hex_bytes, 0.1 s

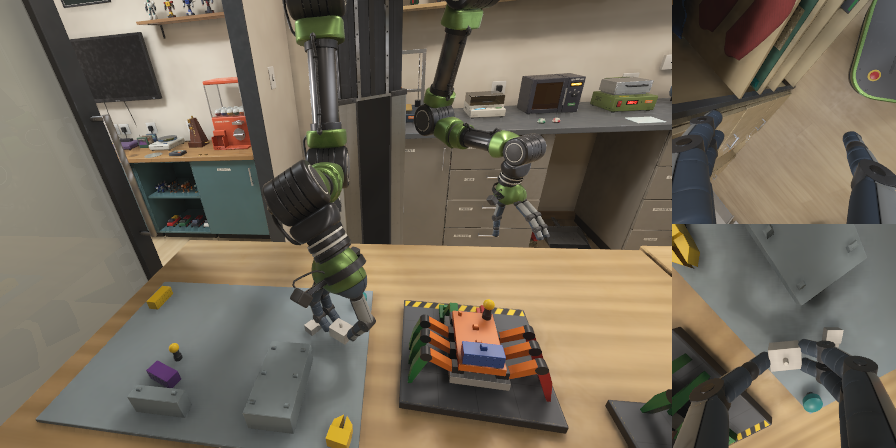R -23 412 394, -3 100 2, -77 -4 64, 27, tips 0 -21 144, 12 23 146, -12 23 146. L 473 514 803, 19 91 -37, -40 42 81, 126, tips 0 75 145, 12 -74 147, -12 -74 147. Base. Camera 1312, -4 48 87, 100 8 0

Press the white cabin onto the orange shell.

7E27CE7108057F37D5E6B800800800800800800800800800800800800800800800000800800800800800800800800800800800800
